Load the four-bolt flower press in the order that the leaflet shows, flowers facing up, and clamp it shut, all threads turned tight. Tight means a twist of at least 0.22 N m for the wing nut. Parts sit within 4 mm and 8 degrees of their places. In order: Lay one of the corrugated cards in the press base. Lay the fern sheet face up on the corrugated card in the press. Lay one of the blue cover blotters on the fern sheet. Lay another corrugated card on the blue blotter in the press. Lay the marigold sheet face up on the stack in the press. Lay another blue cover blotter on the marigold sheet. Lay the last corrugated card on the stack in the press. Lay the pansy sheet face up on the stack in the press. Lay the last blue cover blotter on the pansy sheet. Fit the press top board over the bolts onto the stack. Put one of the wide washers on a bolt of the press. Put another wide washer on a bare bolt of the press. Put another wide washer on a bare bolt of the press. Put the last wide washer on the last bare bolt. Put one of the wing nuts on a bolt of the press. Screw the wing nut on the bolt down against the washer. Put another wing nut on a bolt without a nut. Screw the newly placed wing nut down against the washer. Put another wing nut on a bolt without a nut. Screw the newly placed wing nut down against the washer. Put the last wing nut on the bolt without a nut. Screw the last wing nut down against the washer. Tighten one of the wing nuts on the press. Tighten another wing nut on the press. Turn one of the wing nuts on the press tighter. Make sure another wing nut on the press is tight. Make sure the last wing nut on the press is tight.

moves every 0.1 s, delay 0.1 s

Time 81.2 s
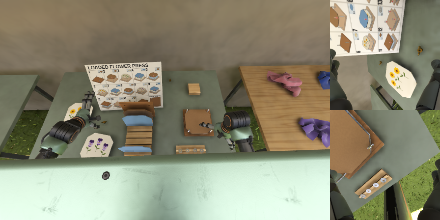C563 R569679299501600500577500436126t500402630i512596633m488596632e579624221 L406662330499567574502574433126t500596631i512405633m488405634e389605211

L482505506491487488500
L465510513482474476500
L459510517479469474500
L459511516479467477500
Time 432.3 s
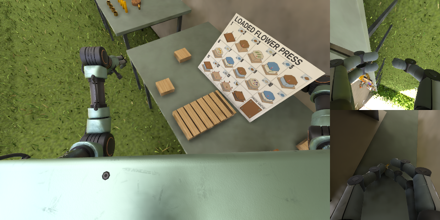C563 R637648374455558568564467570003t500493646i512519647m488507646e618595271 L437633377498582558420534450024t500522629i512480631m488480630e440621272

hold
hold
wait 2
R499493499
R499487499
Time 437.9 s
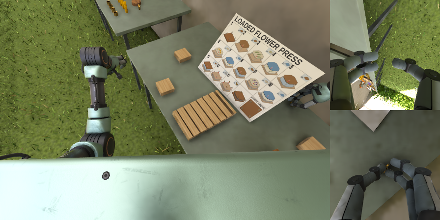C563 R664648334481598509525496597003t500493646i512519647m488507646e627584265 L437633377499582558420534450024t500522629i512480631m488480630e440621273

Rt500505498m500495498
Rt500502499m500498499
Rt500499500i500501500m500501500
Rt500497500i500503500m500502500
Rt500496500i500504500m500504500
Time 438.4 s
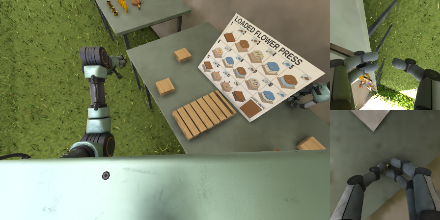C563 R664649334481598509525496597004t500492646i512519647m488508646e627584265 L437633377498582558420534450024t500522629i512480631m488480630e440621273

Rt500495500i500505500m500505500
Rt500482499i500511500m500513500
Rt500481499i500508500
Rt500487499i500503500m500509501
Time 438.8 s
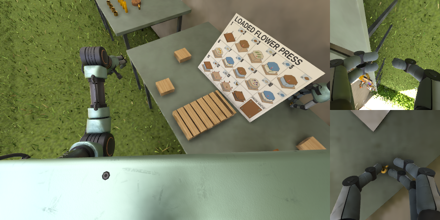C563 R664649334480598509525496597023t500481646i512527647m488516646e627584265 L437633377498582558420534450024t500522629i512480631m488480630e440621273

Rt500498500i500498500
R499497499i500495499
R499492499i500494500m500501500
R499486499500502500500
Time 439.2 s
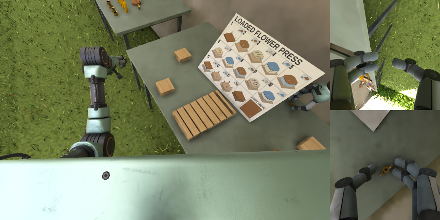C563 R664649334480598509525496597033t500474645i512527647m488522647e627584265 L437633377498582558420534450024t500522629i512480631m488480630e440621273

R499485498497512498500t500501500
R499488497493524496500i500499500
R499491498491532494500
R499495498492536493500
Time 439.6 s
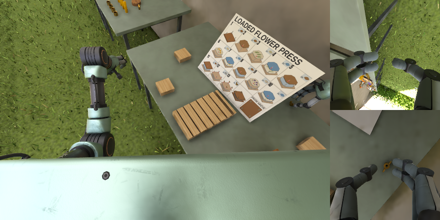C563 R664643334486599506547501588030t500476646i512523647m488523647e629582263 L437633377498582558420534450024t500522629i512480631m488480630e440621273

R498497498493539492500
R499497497494536492500
R499498498497523494500
hold
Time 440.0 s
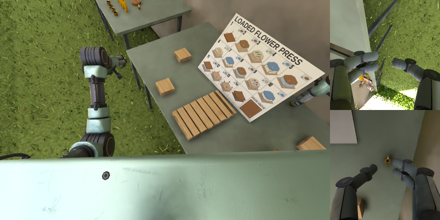C563 R664642333499600500585500552030t500476646i512523647m488523647e629583262 L437633377498582558420534450024t500522629i512480631m488480630e440621273

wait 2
Rt500497501i500503501m500503501
Rt500485504i500515503m500515503
Rt500467505i500530504m500530504
Rt500459501i500543500m500543500
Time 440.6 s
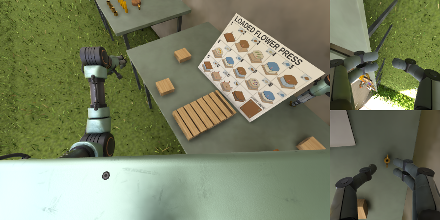C563 R664643333501600500587500550038t500472647i512527648m488527648e629584261 L437633377498582558420534450024t500522629i512480631m488480630e440621273

Rt500466496i500534497m500534497
Rt500479495i500523495m500524495
Rt500488496i500511497m500511497
hold
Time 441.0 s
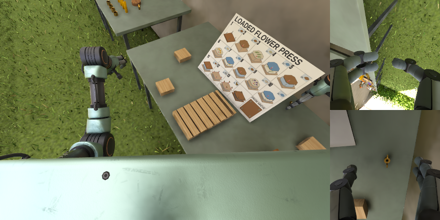C563 R664643333500600500587500550121t500430647i512569648m488568648e629584261 L437633377498582558420534450024t500522629i512480631m488480630e440621273

hold
R501498501500505500500t500509500i500491500m500491500
R502498503500509501500t500513500i500488500m500488500
R501499502500507501500t500512500i500489500m500489500
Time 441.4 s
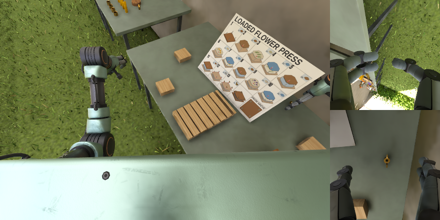C563 R664643333501600500587500549126t500424645i512574647m488574647e628584262 L437633377498582558420534450024t500522629i512480631m488480630e440621273

Rt500509499i500490499m500490499
Rt500507500i500489500m500489500
Rt500506500i500489500m500489500
Rt500506500i500488500m500488500
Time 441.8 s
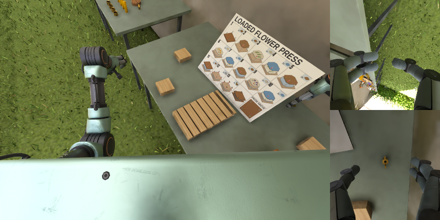C563 R665643334499600500591501542098t500441646i512557647m488556647e628584264 L437633377498582558420534450024t500522629i512480631m488480630e440621272

Rt500507500i500489497m500489496
R499498499t500507500i500489493m500489492
Rt500508500i500487486m500487485
Rt500509497i500488486m500488487
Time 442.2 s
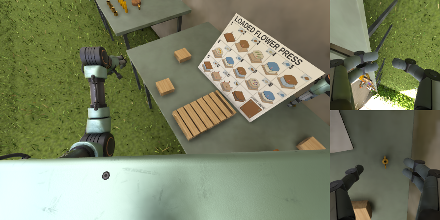C563 R665643334499600500591501542076t500448646i512542644m488541643e628584264 L437633377498582558420534450024t500522629i512480631m488480630e440621273

Rt500509494i500489491m500489492
Rt500509490i500490496m500490497
Rt500512486i500494499m500494499
Rt500511490i500495500m500495500
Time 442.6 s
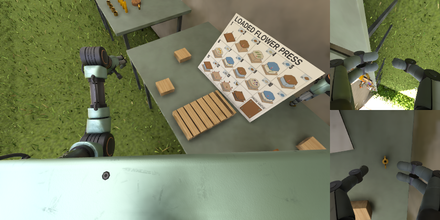C563 R665642334499600500591501542050t500460640i512527631m488527631e628584264 L437633377498582558420534450024t500522629i512480631m488480630e440621273

Rt500508494i500495500m500495500
Rt500506498
Rt500505500
Rt500505500
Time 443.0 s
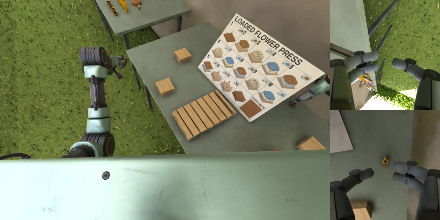C563 R665642334499600500591501542032t500472630i512521631m488521631e628584264 L437633377498582558420534450024t500522629i512480631m488480630e440621273

hold
Rt500504498i500498499m500498499
R499505499t500500499i500499500m500499500
R499516499t500502499i500498499m500498499
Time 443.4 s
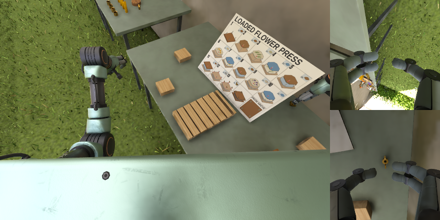C563 R665642334499600500591501542026t500477629i512520630m488520630e628584264 L437633377498582558420534450024t500522629i512480631m488480630e440621273

R499522499500499499500t500500501i500500501m500501500
R499522499t500502501i500501500
R499517499
R499511499i500501500
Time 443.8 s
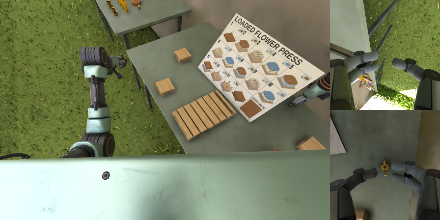C563 R665651334500600500590500543024t500478629i512519631m488519630e625588265 L437633377498582558420534450024t500522629i512480631m488480630e440621272

R499506499
hold
hold
Rt500504500i500496500m500496500
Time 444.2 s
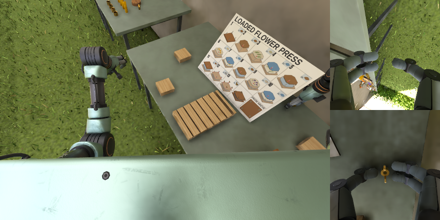C563 R665655335500600500590500543024t500479629i512520630m488520630e624589267 L437633377498582558420534450024t500522629i512480631m488480630e440621273

Rt500505500i500495500
Rm500496500
Rt500503500i500495500m500496500
Rt500503500i500495500m500496500
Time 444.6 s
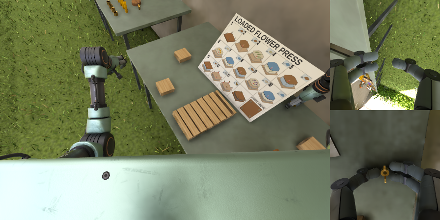C563 R665655335500600500590500543016t500483629i512516630m488516630e624589266 L437633377498582558420534450024t500522629i512480631m488480630e440621273

Rm500496500
Rt500503500i500495500m500496500
Rt500503500i500495500m500496500
Rt500499500m500495500
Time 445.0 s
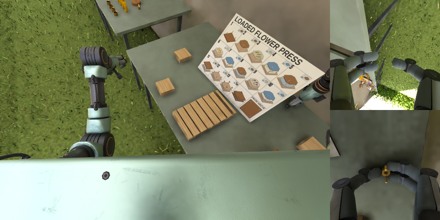C563 R665655335500600500590500543008t500486629i512510630m488512630e624589266 L437633377498582558420534450024t500522629i512480631m488480630e440621273

Ri500495500m500501500
Rt500501499i500499499m500499499
Rt500505498i500499499m500499499
Rt500506498m500497499
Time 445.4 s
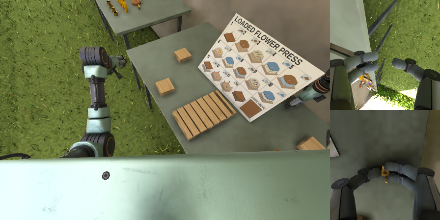C563 R665655335500600500590500543007t500485629i512508630m488511630e624589266 L437633377498582558420534450024t500522629i512480631m488480630e440621273

Rt500504498
Ri500498499m500496499
Rt500503499
hold
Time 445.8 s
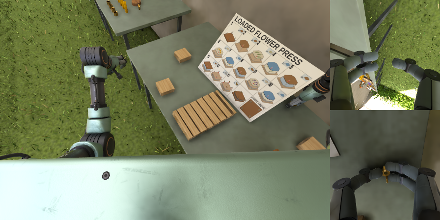C563 R665655335500600500590500543005t500487629i512508630m488511631e624589266 L437633377498582558420534450024t500522629i512480631m488480630e440621273

hold
R498495499
R498490499
R499484499t500504498m500496498
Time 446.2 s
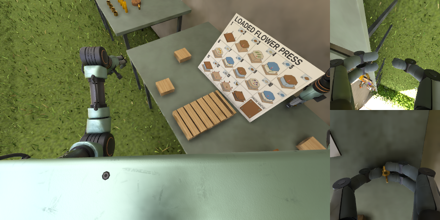C563 R665654335500600500590500543005t500487629i512508630m488511631e624589266 L437633377498582558420534450024t500522629i512480631m488480630e440621272

R499480498i500497499
R499470499m500495497
R499465498
R499476498
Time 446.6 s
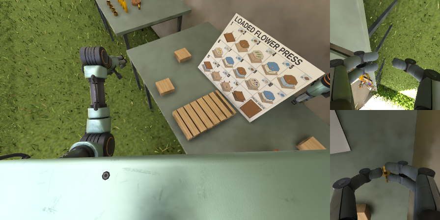C563 R665646335500600500590500543005t500487629i512508630m488510631e627586264 L437633377498582558420534450024t500522629i512480631m488480630e440621272

Rt500505498
R499498499
hold
hold
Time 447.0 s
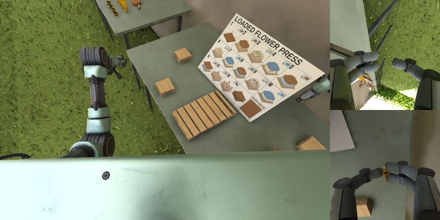C563 R665640335500600500590500543004t500487629i512508630m488510631e628583264 L437633377498582558420534450024t500522629i512480631m488480630e440621273

B499504494
Ri500497498 B496510483
B493518471
B491525460
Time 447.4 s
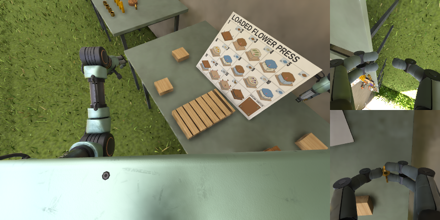C563 R664640334500600499590500543004t500487629i512508630m488510631e628583263 L437633377498582558420533450024t500522629i512480631m488480630e439621272

B489532450
B488537442
B486541434
B486544429
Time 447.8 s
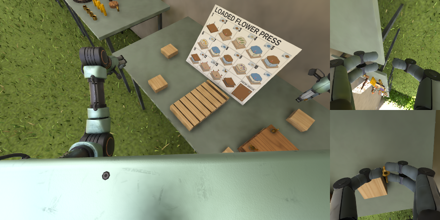C563 R665640334500600500590500543004t500487629i512508630m488510631e629583268 L436633377498582558420534450024t500522629i512480631m488480630e440621272

B485546425
B485549422
B485548423
B485547425
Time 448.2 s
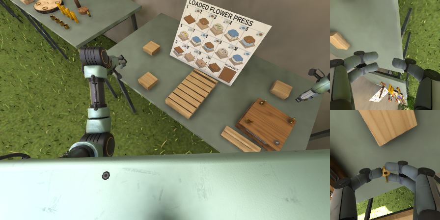C563 R665640335500600500590500543004t500487629i512508630m488510631e629583269 L437633377498582558420534450024t500522629i512480631m488480630e441621272

B486543431
B487540435
B489535443
B490530451
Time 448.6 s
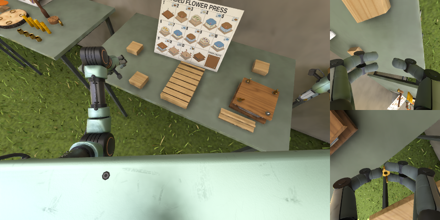C563 R665640335500600500590500543004t500487629i512508630m488510631e629583268 L437633378498582558420534450024t500522629i512480631m488480630e441621273

B492522463
B494515474
B497508487
hold
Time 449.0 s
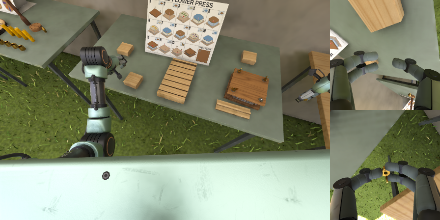C563 R665640335500600500590500543004t500487629i512508630m488510631e629583265 L437633378499582558420534450024t500522629i512480631m488480630e441621273

hold
hold
hold
hold
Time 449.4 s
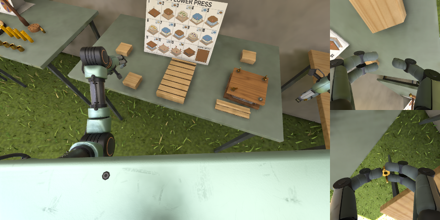C563 R665640334500600500590500543004t500487629i512508630m488510631e628583263 L437633377498582558420534450024t500522629i512480631m488480630e440621272

hold
hold
hold
R490497499500481500500
R481494499500461500500
